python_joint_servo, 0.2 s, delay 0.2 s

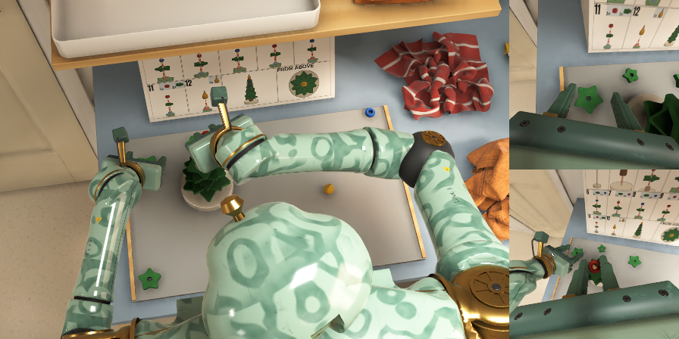R joints 65 10 -76 108 61 -106 97, 469 70 271, 59 26 -76, 40 -91 0, 20. L joints 14 16 -17 93 37 -67 17, 533 203 67, 61 -20 -76, -31 -95 0, 60. Torso joints 392. Base. Camera -66 71 1333, 39 -6 -92, -15 -99 0
right.servo_j([1.142, 0.168, -1.334, 1.880, 1.072, -1.858, 1.685])
right.gripper.move(0.020)
left.servo_j([0.243, 0.277, -0.289, 1.616, 0.647, -1.161, 0.294])
left.gripper.move(0.060)
torso.move(0.392)
base.move(0.000, 0.000, 0.000)

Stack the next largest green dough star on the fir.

right.servo_j([1.146, 0.124, -1.338, 1.818, 1.055, -1.836, 1.667])
left.servo_j([0.245, 0.273, -0.292, 1.615, 0.638, -1.166, 0.298])
